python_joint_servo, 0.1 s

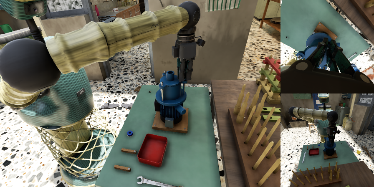R joints 118 15 77 81 -63 -90 -148, 772 90 265, 0 -1 -100, 51 -86 1, 8. Torso joints 444. Camera 891 -493 597, -42 71 -57, 89 43 -13
arm.servo_j([2.058, 0.261, 1.345, 1.420, -1.098, -1.567, -2.576])
arm.gripper.move(0.008)
torso.move(0.444)

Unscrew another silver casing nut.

arm.servo_j([2.063, 0.259, 1.341, 1.420, -1.093, -1.565, -2.550])
arm.gripper.move(0.018)
